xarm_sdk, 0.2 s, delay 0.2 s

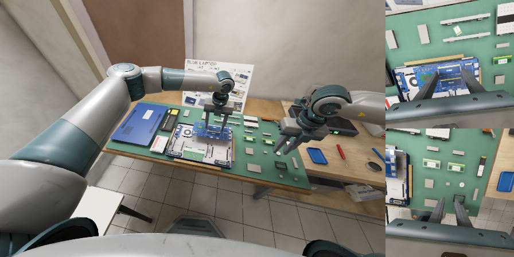R 448 -349 118, 0 0 -100, -15 -99 0, 31. L 599 -79 77, 1 0 -100, -14 -99 0, 73. Base. Camera 133 3 597, 65 5 -76, 8 -100 0
right.set_servo_cartesian([448.4, -348.9, 118.1, -179.9, 0.0, -8.4])
right.set_gripper_position(206)
left.set_servo_cartesian([598.7, -78.7, 77.5, -179.8, -0.3, -7.8])
left.set_gripper_position(483)
base.move(0.0, 0.0, 0.0)

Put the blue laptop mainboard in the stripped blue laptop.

right.set_servo_cartesian([448.7, -348.7, 118.0, -179.9, -0.1, -8.4])
left.set_servo_cartesian([588.1, -84.6, 53.1, -179.9, 0.0, -7.8])
left.set_gripper_position(457)
base.move(0.0, 0.1, 0.0)
